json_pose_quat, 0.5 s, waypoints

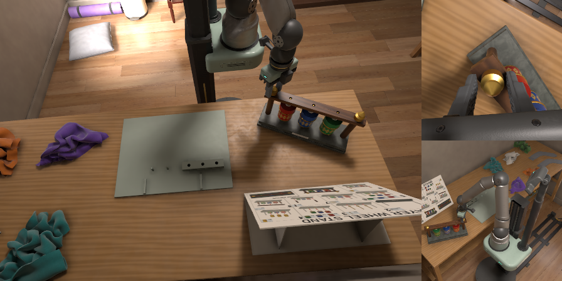R 117 -329 166, 0 -1 -100, 86 51 0, 36. Base. Camera -89 -856 833, -3 47 -88, 100 -6 -6
{"arm": {"position": [0.117, -0.329, 0.166], "rotation": [0.002, 0.494, 0.870, -0.002], "gripper": 0.036}, "base": [0.000, 0.000, 0.000]}

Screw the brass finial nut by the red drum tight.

{"arm": {"rotation": [0.002, 0.479, 0.878, -0.002], "gripper": 0.014}}
